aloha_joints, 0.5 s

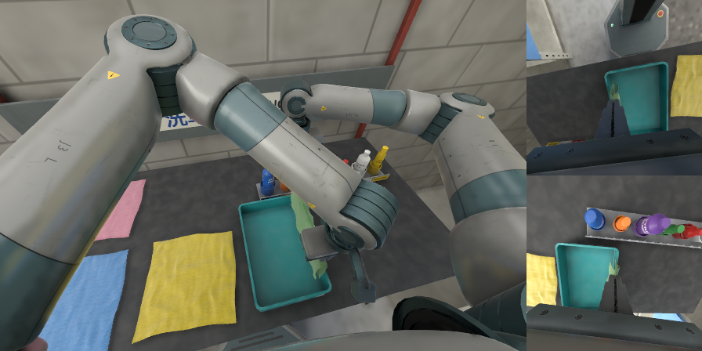R joints 83 40 -84 114 -88 101 -104, 510 -207 202, -14 -9 -99, -3 -99 10, 2. L joints 106 -20 -101 120 -95 71 140, 279 -198 199, 14 -9 -99, 3 100 -9, 2. Torso joints 761. Base. Head -12 48. Camera 133 -19 685, 65 -14 -75, -21 -98 0
[1.842, -0.347, -1.766, 2.102, -1.667, 1.247, 2.443, 0.02, 1.452, 0.707, -1.460, 1.997, -1.533, 1.769, -1.809, 0.02, 0.761, 0.000, 0.000, 0.000, -0.209, 0.837]

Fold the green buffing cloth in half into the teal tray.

[1.837, -0.368, -1.765, 2.078, -1.667, 1.248, 2.476, 0.00, 1.487, 0.705, -1.512, 2.003, -1.524, 1.743, -1.836, 0.00, 0.762, 0.000, 0.000, 0.000, -0.209, 0.836]
